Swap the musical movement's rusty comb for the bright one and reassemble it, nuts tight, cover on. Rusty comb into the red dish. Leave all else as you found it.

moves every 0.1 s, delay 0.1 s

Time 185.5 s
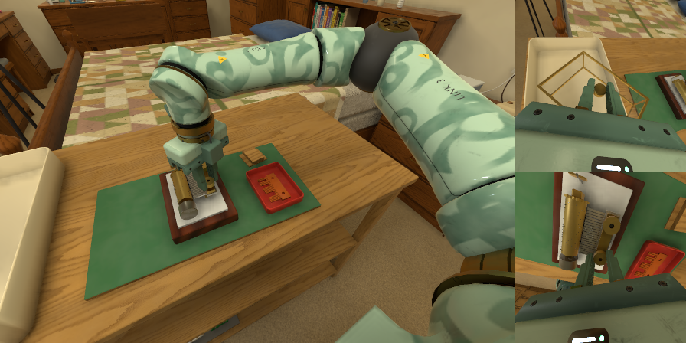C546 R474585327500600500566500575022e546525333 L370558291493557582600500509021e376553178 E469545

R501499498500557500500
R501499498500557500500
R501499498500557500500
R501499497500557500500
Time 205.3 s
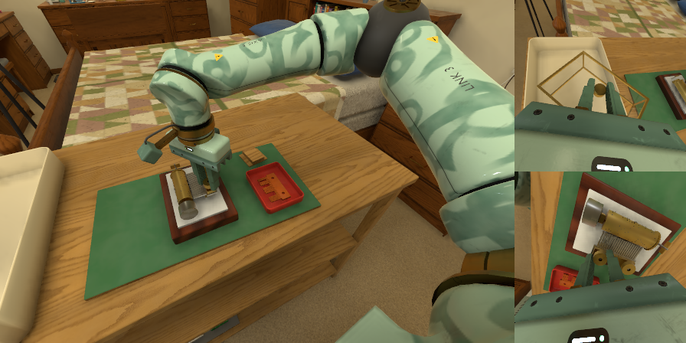C546 R474586326500600500418500557023e545519331 L370558291493557582600500509021e376553178 E469545

R501499499500557500500
R501499499500557500500
R501499499500557500500
R501500499500558500500
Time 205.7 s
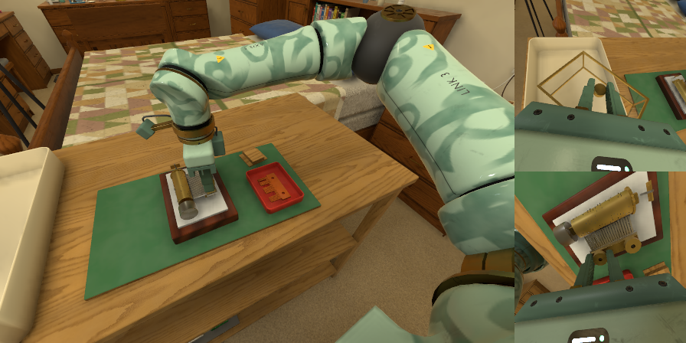C546 R474586326500600500488500599023e545521332 L370558291493557582600500509021e376553178 E469545

R501500499501557500500
R501500499500557500500
R501499499500495500500
R500499499500472500500
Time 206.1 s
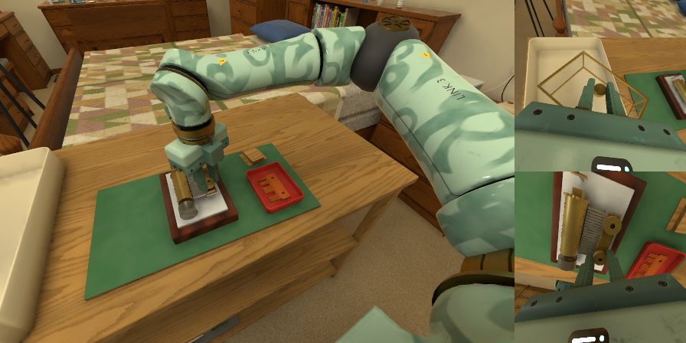C546 R474586326500600500564500576024e546525333 L370558291493557582600500509021e376553178 E469545

R500499500
hold
hold
R500499500500513500500
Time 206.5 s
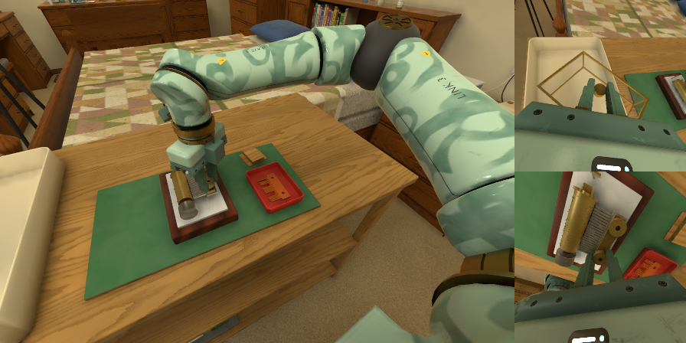C546 R474586326500600500544500590022e545524333 L370558291493557582600500509021e376553178 E469545

R500499499500526500500
R500499499500533500500
R501499499500531500500
R501499499500520500500
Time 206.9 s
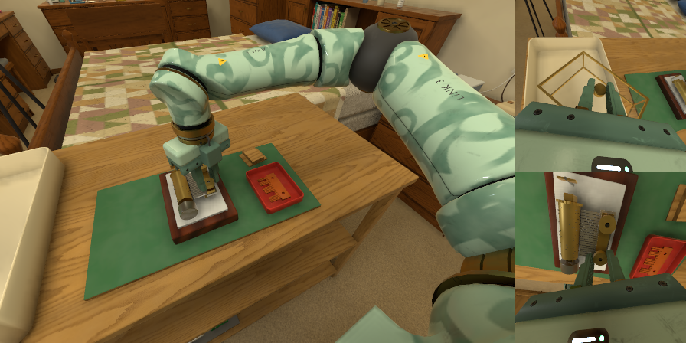C546 R474586326500600500571500570024e545525333 L370558291493557582600500509021e376553178 E469545

hold
hold
hold
R500499499500513500500
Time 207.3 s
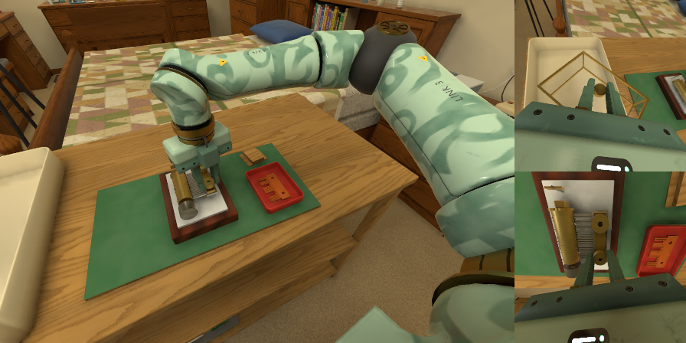C546 R474586326500600500579500562024e546525333 L370558291493557582600500509021e376553178 E469545

R500499499500526500500
R500499499500531500500
R500499499500529500500
R500500499500519500500
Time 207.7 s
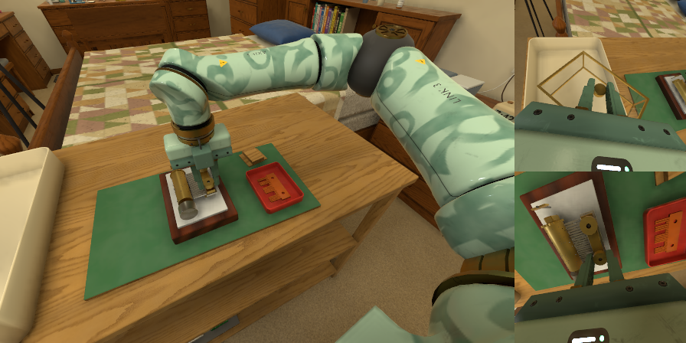C546 R474586326500600500595500532023e545527333 L370558291493557582600500509021e376553178 E469545

hold
hold
hold
R500499499500501500517 L508499502500502500500
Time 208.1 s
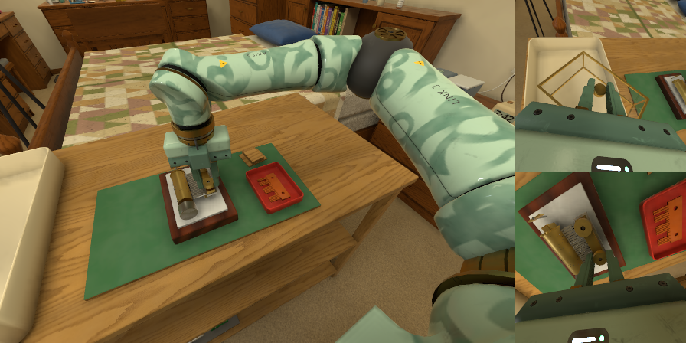C546 R474586326500600500598500522022e545527333 L370558291493557582600500509021e376553178 E469545

R500497499 L517498506500504500500
R500487499 L529498512499506500500
R502475502501501501500 L538498516499508500500
R508467510505499503500 L546497519499509500500
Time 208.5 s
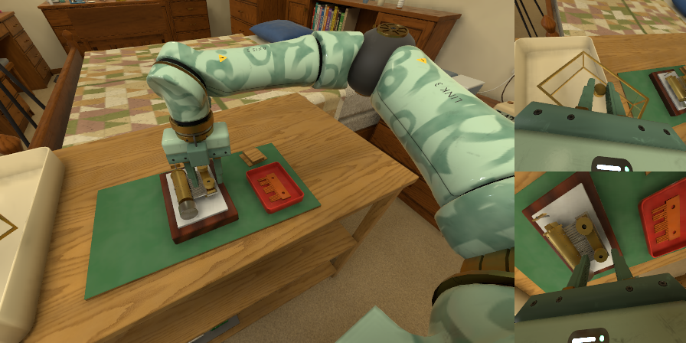C546 R474583326500600500598500521039e545526333 L379558295498558581600500502021e376554182 E469545

R515467520511498504500 L551497521499510500500
R523476532517496507500 L553496522500511500500
R528486541522495509500 L552497522500512500500
R531492545525495509500 L553497521500512500500
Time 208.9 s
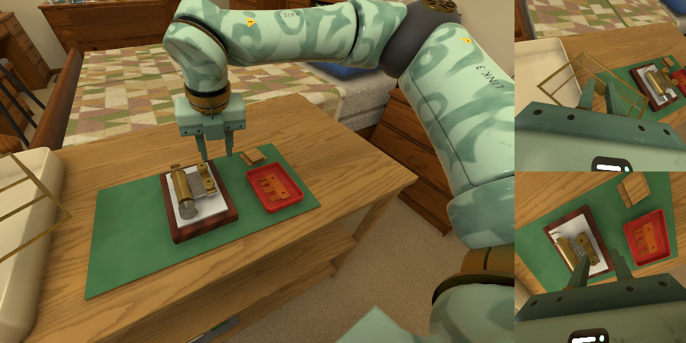C546 R481571337492598518597504525039e555519332 L399557304510559580599500488021e375558196 E469545

R531493545526495508500 L553497521500511500500
R531492545526495508500 L552497521500511500500
R532491544526495508500 L551497521500511499500
R531491543525496507500 L552497521500511499500
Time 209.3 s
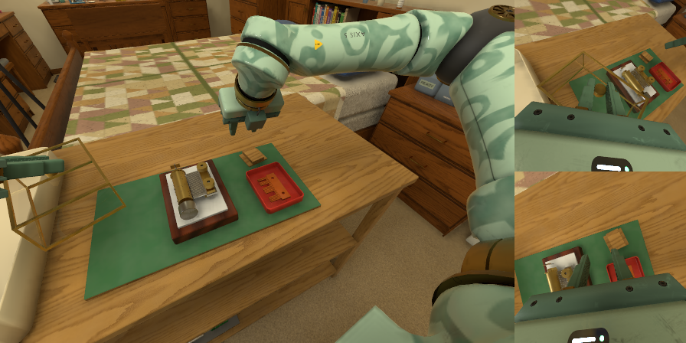C546 R494568356478583551594504534039e575521330 L421557313523559577596500471021e378560212 E469545

R528492538523497506500 L551497520501511500500
R522493529518498505500 L551497520501511500500
R514495518512498503500 L550497520501511499500
R507497508 L551497520502511499500
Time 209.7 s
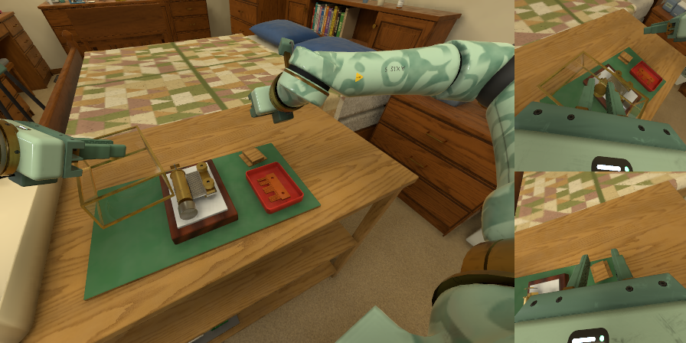C546 R504565370469562572592501538039e592528324 L443556322535559572590500456021e384560229 E469545

R502499502 L549498519502511499500
L541502516502509499500
L531509512501507499500
L518518506
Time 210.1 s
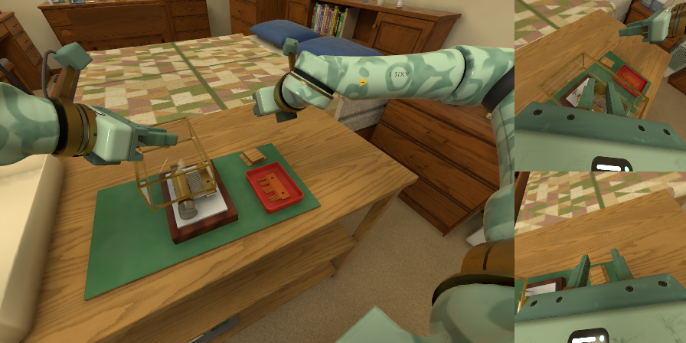C546 R505565372469560573592500539039e594529323 L462557330546557568583500444021e394560243 E469545

L507524502
L501527499501500500500
L499526499
L500522499
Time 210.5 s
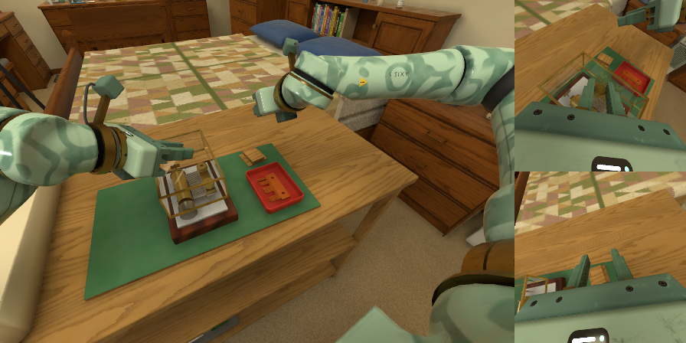C546 R505565372469560573592500539039e594529323 L465567331548557567582500442021e397566244 E469545

L500516499
L500508499
hold
L500499499
